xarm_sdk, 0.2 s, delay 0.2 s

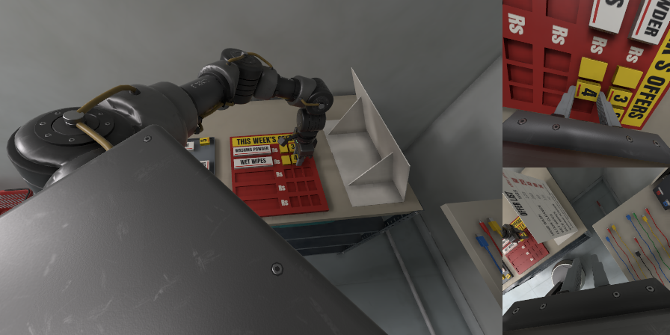R 624 -274 470, 23 19 -96, 47 -88 -6, 20. L 571 250 32, 0 0 -100, 65 76 0, 39. Base. Head 44 58. Camera 100 48 720, 38 37 -85, 70 -72 0
right.set_servo_cartesian([623.9, -273.8, 470.3, -176.4, -16.8, 26.8])
right.set_gripper_position(156)
left.set_servo_cartesian([570.6, 250.5, 32.5, 179.9, -0.3, 139.3])
left.set_gripper_position(300)
base.move(0.0, 0.0, 0.0)
head.move(44.1, 57.7)

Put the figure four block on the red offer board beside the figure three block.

right.set_servo_cartesian([623.8, -273.7, 470.4, -176.4, -16.8, 26.8])
left.set_servo_cartesian([571.1, 250.2, 29.6, 179.8, -0.2, 139.3])
left.set_gripper_position(416)
base.move(0.1, 0.1, 0.0)
head.move(44.0, 57.7)
